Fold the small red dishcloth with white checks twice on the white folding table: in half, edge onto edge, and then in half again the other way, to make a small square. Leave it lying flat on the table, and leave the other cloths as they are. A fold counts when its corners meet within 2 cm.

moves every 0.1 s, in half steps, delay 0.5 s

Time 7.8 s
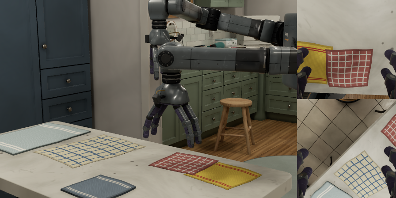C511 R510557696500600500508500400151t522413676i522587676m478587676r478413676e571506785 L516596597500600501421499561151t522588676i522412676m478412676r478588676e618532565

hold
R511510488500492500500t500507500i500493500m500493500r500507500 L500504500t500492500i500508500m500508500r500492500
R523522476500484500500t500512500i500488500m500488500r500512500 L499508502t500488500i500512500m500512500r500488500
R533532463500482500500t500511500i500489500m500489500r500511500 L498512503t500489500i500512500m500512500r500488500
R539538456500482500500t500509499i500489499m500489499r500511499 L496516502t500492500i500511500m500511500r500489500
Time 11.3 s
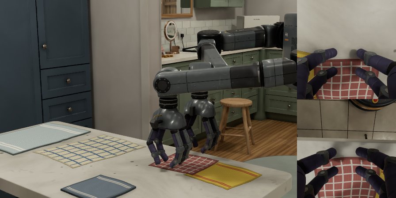C511 R544617637500600500580500439038t522471676i522528676m478528676r478472676e566531741 L514617599500600500421500561038t522529676i522471676m478471676r478529676e614538568

R502508501 L500508500
R500508500
hold
hold
R499506502r500499500 L500506500
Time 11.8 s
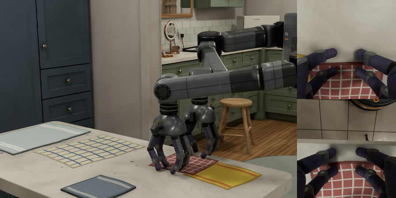C511 R544622637500600500580500439038t522471676i522528676m478528676r478472676e567533741 L515622599500600500421500561038t522529676i522471676m478471676r478528676e614539568

R499504502 L500504500m500501501
R500502500
Rr500499501
hold
Rm500501501
Rt500504500i500496500m500497501r500503501 Lt500496500i500504500m500505500r500496500
Rt500505500i500495500m500495500r500505500 Lt500495500i500505500m500506500r500495500
Rt500505500i500495500r500505500 Lt500495500
Rt500505500i500495500m500494500r500506500 Lt500495500i500505500m500506500r500495500
Rt500505500i500495500m500494500r500506500 Lt500495500i500505500m500506500r500495500
Rt500505500i500495500r500506500 Lt500495500i500505500r500495500
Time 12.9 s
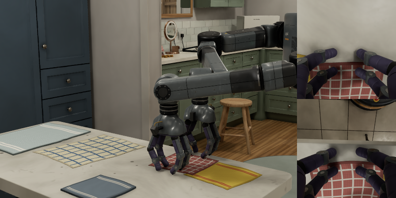C511 R544622637500600500580500439038t522471676i522528676m478528676r478472676e567533741 L515622599501600500421500561038t522529676i522471676m478472676r478529676e614539568

Rt500505500i500495500m500494500r500506500 Lt500495500i500505500m500506500r500495500
Rt500505500i500495500m500494500r500506500 Lt500495500i500505500m500506500r500495500
Rt500505500i500495500m500494500r500506500 Lt500495500i500505500m500506500r500495500
Rt500505500i500495500m500493499r500507499 Lt500495500i500505500m500506500r500494500
Rt500505500i500495500m500493499r500507499 Lt500495500i500505500m500506500r500494500
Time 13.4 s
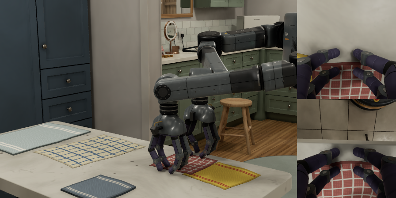C511 R544621637500600500579500439024t522479676i522522676m478523676r478477676e567533741 L515622599501600500421500561024t522521676i522478676m478477676r478524676e614539568

Rt500505500i500495500m500494500r500506500 Lt500495500i500505500m500506500r500494500
Rt500505500i500495500m500495500r500506500 Lt500495500i500505500m500506500r500494500
R502504501t500505500i500495500m500495500r500506500 Lt500495500i500505500m500506500r500494500
Rt500505500i500494500m500494500r500507499 Lt500495500i500505500m500506499r500494499
Rt500506500i500494500m500494500r500507500 L501504498t500494500i500506500m500506500r500493500
